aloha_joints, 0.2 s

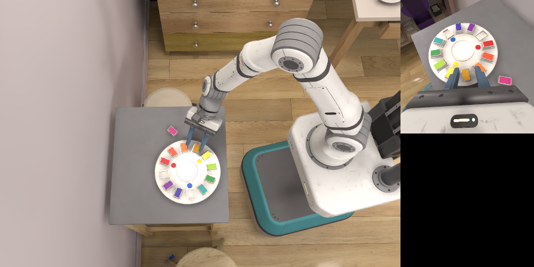R joints 33 31 127 71 43 34, 500 -116 855, 42 50 -76, 76 -65 0, 38. Torso joints 455. Base. Camera 570 260 2072, -7 -32 -95, -97 24 0
[0.582, 0.534, 2.212, 1.247, 0.756, 0.590, 0.35, 0.455, 0.000, 0.000, 0.000]

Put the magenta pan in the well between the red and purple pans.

[0.604, 0.532, 2.162, 1.273, 0.743, 0.678, 0.35, 0.455, 0.000, 0.000, 0.000]
